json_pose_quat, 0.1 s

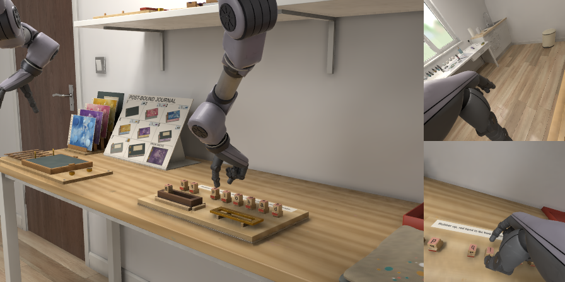R 192 -395 80, 29 9 -95, 26 -97 -2, 17, tips 15 24 124, 22 69 126, 5 44 74, -11 40 66, -27 37 59. L 578 177 257, 16 -2 -99, -1 -100 2, 96, tips 15 12 123, 26 -105 124, 5 -106 125, -16 -106 122, -40 -102 103. Camera -960 -29 406, 95 -27 -17, -27 -96 0
{"right": {"position": [0.192, -0.395, 0.080], "rotation": [0.028, -0.980, -0.129, -0.151], "gripper": 0.017, "thumb": [0.015, 0.024, 0.124], "index": [0.022, 0.069, 0.126], "middle": [0.005, 0.044, 0.074], "ring": [-0.011, 0.040, 0.066], "little": [-0.027, 0.037, 0.059]}, "left": {"position": [0.578, 0.177, 0.257], "rotation": [0.010, 0.997, -0.002, 0.080], "gripper": 0.096, "thumb": [0.015, 0.012, 0.123], "index": [0.026, -0.105, 0.124], "middle": [0.005, -0.106, 0.125], "ring": [-0.016, -0.106, 0.122], "little": [-0.040, -0.102, 0.103]}}

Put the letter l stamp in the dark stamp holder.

{"right": {"position": [0.189, -0.400, 0.072], "rotation": [0.027, -0.980, -0.129, -0.151], "index": [0.022, 0.069, 0.125], "ring": [-0.011, 0.040, 0.065], "little": [-0.027, 0.037, 0.058]}}
